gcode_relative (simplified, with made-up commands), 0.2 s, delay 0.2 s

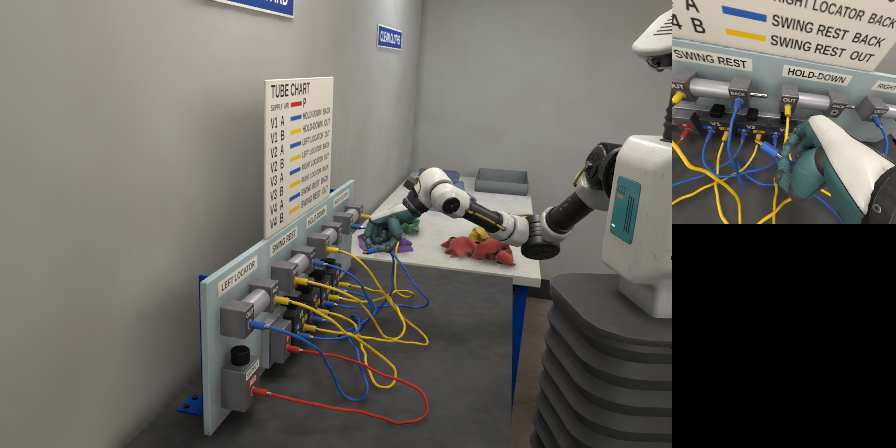R 484 -368 1055, 23 36 -90, 83 -56 -2, 0, tips 17 38 106, 19 52 108, 7 45 63, -10 43 56, -22 42 51. Base. Camera 596 1033 1510, -1 -96 -26, -100 0 3

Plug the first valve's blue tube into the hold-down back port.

G91 G1 X1.9 Y-24.5 Z-1.4 A0.1 B-0.6 C-10.3 S0.1
